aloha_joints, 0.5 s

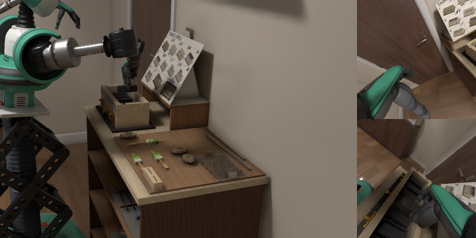R joints 113 39 -110 103 115 -48 -26, 458 -29 992, -2 -8 -100, 18 98 -8, 14, tips 15 26 124, 15 66 125, 7 45 63, -10 43 56, -22 42 51. L joints 78 111 -45 108 104 -78 3, 364 498 1189, 0 0 -100, -100 0 0, 96, tips 15 12 123, 21 -106 124, 4 -106 125, -13 -107 122, -28 -104 102. Torso joints 274. Base. Camera -363 -1726 1525, 51 79 -34, 84 -53 5
[1.357, 1.932, -0.783, 1.887, 1.813, -1.357, 0.055, 1.00, 0.015, 0.012, 0.123, 0.021, -0.106, 0.124, 0.004, -0.106, 0.125, -0.013, -0.107, 0.122, -0.028, -0.104, 0.102, 1.965, 0.688, -1.927, 1.800, 2.010, -0.839, -0.450, 0.15, 0.015, 0.026, 0.124, 0.015, 0.066, 0.125, 0.007, 0.045, 0.063, -0.010, 0.043, 0.056, -0.022, 0.042, 0.051, 0.274, 0.000, 0.000, 0.000]

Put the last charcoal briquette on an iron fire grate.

[1.357, 1.933, -0.784, 1.887, 1.814, -1.357, 0.054, 1.00, 0.015, 0.012, 0.123, 0.021, -0.106, 0.124, 0.004, -0.106, 0.125, -0.013, -0.107, 0.122, -0.028, -0.104, 0.102, 1.945, 0.632, -1.925, 1.780, 1.984, -0.814, -0.410, 0.00, 0.016, 0.040, 0.121, 0.017, 0.052, 0.121, 0.007, 0.044, 0.063, -0.010, 0.043, 0.056, -0.022, 0.042, 0.050, 0.274, 0.000, 0.000, 0.000]
